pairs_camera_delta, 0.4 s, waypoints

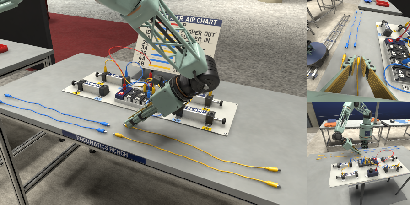R -79 68 945, -67 45 58, 40 -44 80, 21. Camera 567, 3 -87 -49

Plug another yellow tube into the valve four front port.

position x=-7 y=+8 z=+7 rotation rx=-0.1 ry=+0.0 rz=-0.2
